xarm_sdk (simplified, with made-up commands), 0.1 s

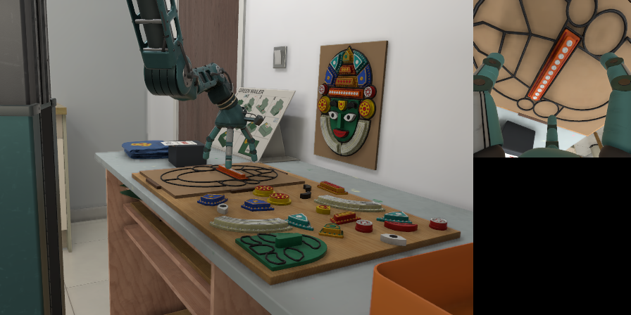R 362 381 72, -1 0 -100, -97 -25 1, 148, tips 0 -84 153, 73 42 152, -72 42 153. Base. Camera 67 -801 302, 25 95 -18, 97 -25 3
arm.set_servo_cartesian([361.6, 380.9, 72.1, 179.4, 0.1, -75.8])
arm.set_gripper_position(850)
arm.move_thumb(0.0, -84.0, 152.6)
arm.move_index(73.0, 42.2, 152.4)
arm.move_middle(-72.1, 41.6, 152.5)
base.move(0.0, 0.0, 0.0)

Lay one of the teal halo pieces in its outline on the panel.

arm.set_servo_cartesian([362.4, 371.5, 75.5, 179.2, 0.3, -76.1])
arm.set_gripper_position(841)
arm.move_thumb(0.0, -77.0, 152.6)
arm.move_index(69.5, 39.6, 152.4)
arm.move_middle(-68.5, 40.1, 152.5)
base.move(-0.1, 0.0, 0.0)
